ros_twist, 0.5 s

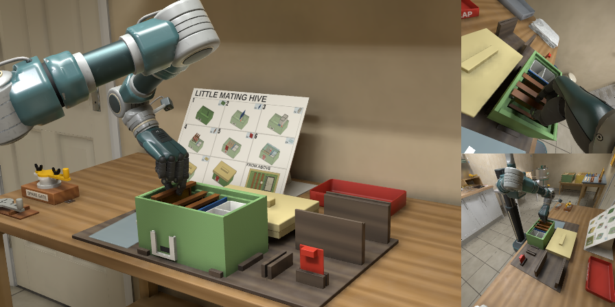R 458 -167 140, 0 -2 -100, -1 -100 2, 4, tips 16 32 124, 16 59 126, 6 45 63, -10 43 56, -22 42 51. Base. Camera -484 -1066 553, 76 60 -25, 61 -79 -4

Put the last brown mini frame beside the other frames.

twist: {linear: {x: 0.000, y: 0.001, z: -0.023}, angular: {x: 0.00, y: 0.00, z: 0.00}}
gripper: {position: 0.000}
thumb: {thumb_x: 0.000, thumb_y: 0.000, thumb_z: 0.000}
index: {index_x: 0.000, index_y: 0.000, index_z: 0.000}
middle: {middle_x: 0.000, middle_y: 0.000, middle_z: 0.000}
ring: {ring_x: 0.000, ring_y: 0.000, ring_z: 0.000}
little: {little_x: 0.000, little_y: 0.000, little_z: 0.000}
cmd_vel: {linear: {x: 0.000, y: 0.000}, angular: {z: 0.000}}
